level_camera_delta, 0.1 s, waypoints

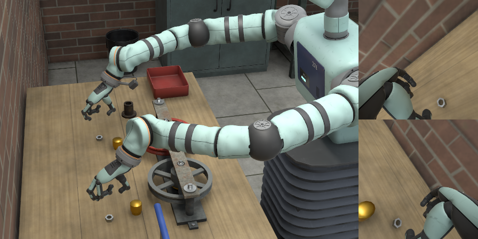R -248 889 1414, 1 100 0, -88 1 -48, 33, tips 12 8 92, 12 71 93, 5 36 62. L -174 888 1037, 1 100 1, 88 -1 47, 33, tips 13 -8 92, 13 -71 92, 5 -37 62. Base. Camera 970, 0 53 85, 100 0 0

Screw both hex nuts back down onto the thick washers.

R492545498500495501501t500500501i500501500m500500500 L491545500499494501501t500501500i500500500m500500500 B500500500
